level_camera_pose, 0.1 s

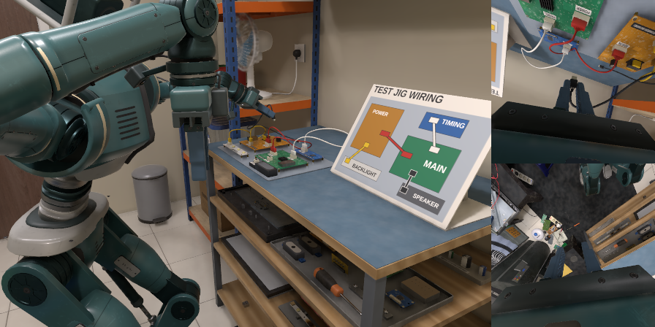R -73 181 503, 0 100 0, 0 0 100, 33. L 75 267 1273, 78 58 24, -39 15 91, 13. Base. Camera 424, -1 33 94, 100 4 0
R482545376500600500500500600033 L519567568578558524461515591013 B500500500

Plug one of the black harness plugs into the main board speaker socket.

L520569558577559524460516590000
